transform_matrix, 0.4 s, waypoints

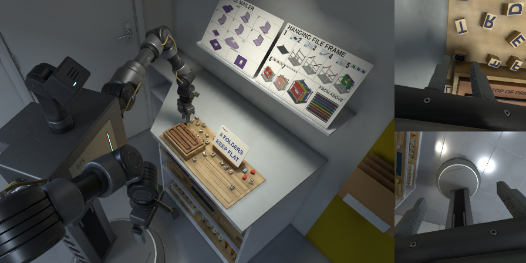R 371 -110 434, 0 0 -100, 0 -100 0, 110. L 188 663 71, 0 -1 -100, 79 -61 0, 33. Camera 597 -426 1223, -20 65 -73, 94 33 3
right matrix: 1.000 0.000 -0.001 0.371 0.000 -1.000 0.000 -0.110 -0.001 0.000 -1.000 0.434; gripper: 0.110
left matrix: 0.612 0.791 -0.003 0.188 0.791 -0.612 -0.008 0.663 -0.008 0.002 -1.000 0.071; gripper: 0.033

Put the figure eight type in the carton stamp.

right matrix: 1.000 0.001 -0.001 0.371 0.001 -1.000 0.000 -0.110 -0.001 0.000 -1.000 0.434
left matrix: 0.612 0.791 -0.001 0.187 0.791 -0.612 -0.004 0.664 -0.004 0.001 -1.000 0.031
